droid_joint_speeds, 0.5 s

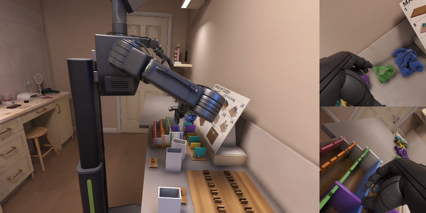R joints 62 27 -98 107 54 -36 7, 381 72 122, 3 11 -99, 16 98 11, 14, tips 13 26 105, 20 52 105, 5 52 105, -9 34 54, -19 34 48. L joints 41 118 -35 126 99 -50 23, 387 417 417, 0 0 -100, -100 0 0, 81, tips 13 10 103, 18 -89 104, 3 -89 105, -11 -90 102, -24 -88 86. Torso joints 933. Base. Camera 56 -761 497, 23 93 -30, 97 -23 4

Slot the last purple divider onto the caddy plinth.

[0.07, -0.33, 0.01, -0.79, 0.75, 0.11, -0.73, 0.83, 0.000, 0.000, 0.000, 0.000, 0.000, 0.000, 0.000, 0.000, 0.000, 0.001, 0.000, 0.002, 0.001, 0.000, 0.002, 0.01, 0.01, 0.00, 0.01, 0.00, 0.00, 0.00, 0.00, 0.000, 0.000, 0.000, 0.000, 0.000, 0.000, 0.000, 0.000, 0.000, 0.000, 0.000, 0.000, 0.000, 0.000, 0.000, 0.000, 0.000, 0.000, 0.000]
